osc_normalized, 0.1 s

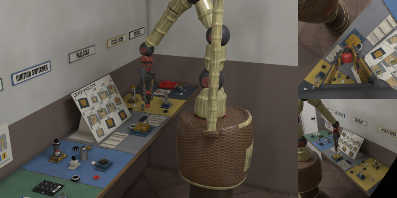R 409 -49 202, -1 0 -100, 68 73 -1, 31. Base. Camera -412 1736 892, 39 -86 -34, -91 -41 0

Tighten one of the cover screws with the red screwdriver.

[0.000, 0.000, 0.000, 0.002, 0.000, -0.114, 0.67, 0.000, 0.000, 0.000]
